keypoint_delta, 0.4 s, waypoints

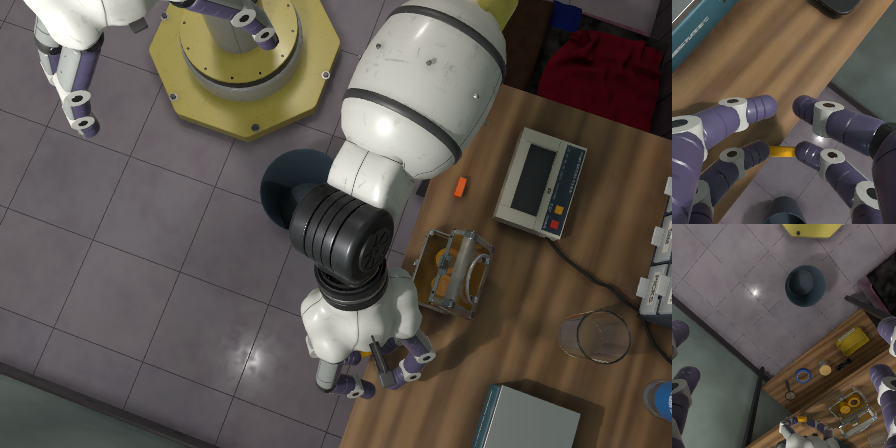R -201 626 313, 0 100 0, 88 0 47, 202, tips 29 -117 235, 29 116 235, -29 116 235, -29 -116 235. L 56 895 -56, 15 87 -47, -95 0 -31, 16, tips 29 21 232, 29 -20 232, -29 -29 235, -29 26 234. Camera 959, 0 98 18, 100 0 0

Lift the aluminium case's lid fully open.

R500500500 L476493567563500518539500541t500500500i500500500m500508497r500492497
